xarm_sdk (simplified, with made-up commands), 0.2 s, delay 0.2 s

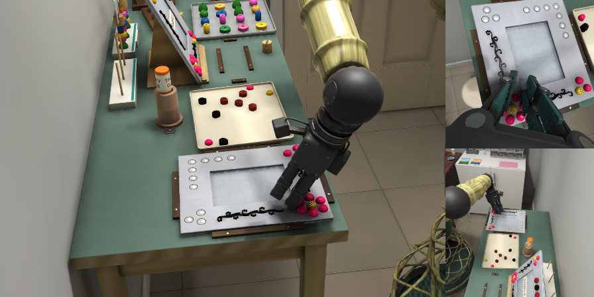R 489 242 857, 41 -11 -91, -24 -97 0, 20. Camera 409 1018 1510, 20 -79 -58, -98 -20 -6
arm.set_servo_cartesian([489.0, 241.6, 856.5, 179.8, -25.0, -14.0])
arm.set_gripper_position(154)

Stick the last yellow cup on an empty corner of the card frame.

arm.set_servo_cartesian([491.3, 232.2, 883.5, 179.8, -25.0, -13.5])
